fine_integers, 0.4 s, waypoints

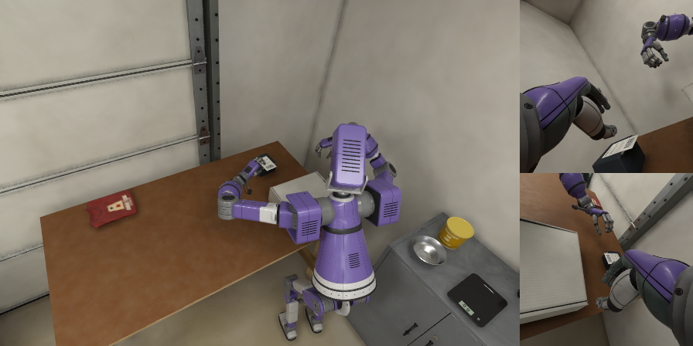R 516 -155 253, 0 0 -100, 41 91 0, 30, tips 15 24 124, 21 69 125, 4 69 125, -12 70 122. L 582 189 168, 51 -70 -51, -30 41 -86, 34, tips 15 -22 124, 21 -71 125, 4 -71 125, -12 -72 121. Base. Camera -625 645 1390, 67 -25 -70, -28 -96 8
51600,-15494,25258,6530,30689,0,2989,1498,2431,12434,2091,6938,12508,437,6901,12519,-1210,6975,12154,58220,18915,16819,-7694,23671,-13572,3400,1522,-2246,12434,2084,-7145,12512,398,-7147,12518,-1229,-7180,12142,0,0,0

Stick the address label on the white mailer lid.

51599,-15499,25256,6529,30692,5,2992,1513,2401,12471,2088,6944,12506,434,6894,12522,-1213,6968,12157,61659,16243,9628,-7767,23605,-13547,3418,1543,-2223,12454,2084,-7045,12512,397,-7094,12520,-1230,-7127,12144,-20,-2,0
